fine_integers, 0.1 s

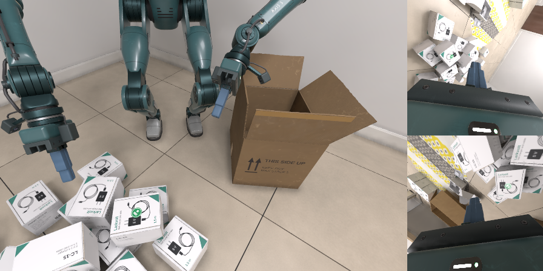R 591 -252 474, 53 14 -84, -84 0 -53, 0. L 501 106 553, 63 -45 -63, 56 -29 77, 0. Camera 891 -7 860, -70 15 -70, 17 99 4
59090,-25216,47367,-18895,18129,-4088,0,50103,10621,55253,19933,11429,4584,0

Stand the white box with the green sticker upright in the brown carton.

59070,-25202,47363,-18889,18121,-4088,0,50524,6450,51478,20435,12932,3611,0
